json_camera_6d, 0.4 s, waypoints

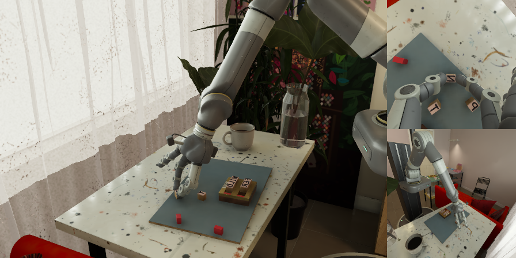R -42 175 1108, -39 89 24, -33 -38 87, 17, tips 0 -22 176, 30 121 160, 0 18 177, -30 121 160. Camera 615, -2 -93 -37
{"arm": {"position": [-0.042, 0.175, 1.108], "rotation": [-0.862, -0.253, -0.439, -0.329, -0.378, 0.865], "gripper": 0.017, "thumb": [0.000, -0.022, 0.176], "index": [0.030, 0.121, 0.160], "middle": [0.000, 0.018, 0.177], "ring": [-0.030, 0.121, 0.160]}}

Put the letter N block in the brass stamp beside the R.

{"arm": {"position": [-0.022, 0.131, 1.088], "rotation": [-0.827, -0.226, -0.514, -0.418, -0.365, 0.832], "gripper": 0.002, "thumb": [0.000, -0.017, 0.174], "index": [0.030, 0.108, 0.170], "middle": [0.000, 0.010, 0.175], "ring": [-0.030, 0.108, 0.169]}}
